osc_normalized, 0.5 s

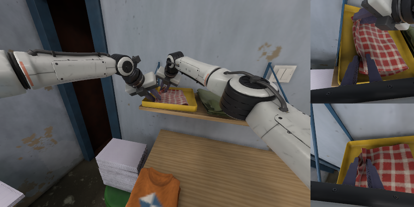R 808 -206 1230, 71 -1 -70, -40 -83 -39, 22. L 653 -124 1227, 52 -55 -65, -40 -83 38, 22. Base. Head -11 23. Camera 160 -19 1411, 90 -18 -39, -20 -98 0

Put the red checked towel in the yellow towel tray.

[-0.052, 0.039, 0.091, 0.011, -0.021, -0.012, 0.65, -0.049, 0.039, 0.103, -0.004, -0.024, 0.000, 0.65, 0.000, 0.000, 0.000, 0.000, 0.000]
